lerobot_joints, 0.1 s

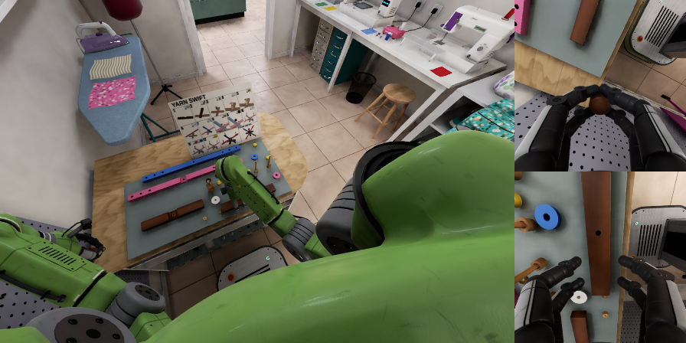R joints -23 -27 54 81 128 138 -29, 392 -68 67, 1 0 -100, -100 1 -1, 53, tips 18 -34 146, 18 34 147, -18 34 147, -18 -34 146. L joints 38 -34 88 64 105 165 90, 357 414 194, 0 0 -100, -92 -39 0, 0, tips 19 5 146, 18 -8 145, -18 -13 147, -18 12 146. Torso joints 664. Base. Camera 93 -27 785, 47 -21 -86, -42 -91 0
{"right_j1.pos": -22.6, "right_j2.pos": -26.7, "right_j3.pos": 54.0, "right_j4.pos": 81.0, "right_j5.pos": 127.6, "right_j6.pos": 137.9, "right_j7.pos": -29.0, "right_grip.pos": 42, "right_thumb_x.pos": 18.4, "right_thumb_y.pos": -34.4, "right_thumb_z.pos": 146.4, "right_index_x.pos": 18.4, "right_index_y.pos": 34.4, "right_index_z.pos": 146.5, "right_middle_x.pos": -18.4, "right_middle_y.pos": 34.3, "right_middle_z.pos": 146.5, "right_ring_x.pos": -18.4, "right_ring_y.pos": -33.5, "right_ring_z.pos": 146.5, "left_j1.pos": 38.1, "left_j2.pos": -33.8, "left_j3.pos": 88.5, "left_j4.pos": 63.7, "left_j5.pos": 104.8, "left_j6.pos": 165.0, "left_j7.pos": 89.8, "left_grip.pos": 0, "left_thumb_x.pos": 19.3, "left_thumb_y.pos": 5.1, "left_thumb_z.pos": 145.6, "left_index_x.pos": 18.4, "left_index_y.pos": -8.4, "left_index_z.pos": 144.9, "left_middle_x.pos": -18.4, "left_middle_y.pos": -12.5, "left_middle_z.pos": 146.6, "left_ring_x.pos": -18.4, "left_ring_y.pos": 12.5, "left_ring_z.pos": 146.5, "t1.pos": 664.1, "forward.pos": 0.0, "left.pos": 0.0, "turn_left.pos": 0.0}

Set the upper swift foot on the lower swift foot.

{"right_j1.pos": -22.5, "right_j2.pos": -26.0, "right_j3.pos": 52.7, "right_j4.pos": 80.9, "right_j5.pos": 128.5, "right_j6.pos": 136.7, "right_j7.pos": -28.2, "right_grip.pos": 42, "right_thumb_x.pos": 18.4, "right_thumb_y.pos": -34.6, "right_thumb_z.pos": 146.4, "right_index_x.pos": 18.4, "right_index_y.pos": 34.1, "right_index_z.pos": 146.5, "right_middle_x.pos": -18.4, "right_middle_y.pos": 34.8, "right_middle_z.pos": 146.5, "right_ring_x.pos": -18.4, "right_ring_y.pos": -34.0, "right_ring_z.pos": 147.2, "left_j1.pos": 38.1, "left_j2.pos": -33.8, "left_j3.pos": 88.5, "left_j4.pos": 63.6, "left_j5.pos": 104.8, "left_j6.pos": 165.0, "left_j7.pos": 89.8, "left_grip.pos": 0, "left_thumb_x.pos": 18.3, "left_thumb_y.pos": 1.2, "left_thumb_z.pos": 143.7, "left_index_x.pos": 18.4, "left_index_y.pos": -3.2, "left_index_z.pos": 142.8, "left_middle_x.pos": -18.4, "left_middle_y.pos": -3.2, "left_middle_z.pos": 143.3, "left_ring_x.pos": -18.4, "left_ring_y.pos": 3.0, "left_ring_z.pos": 143.1, "t1.pos": 664.0, "forward.pos": 0.1, "left.pos": 0.0, "turn_left.pos": 0.0}
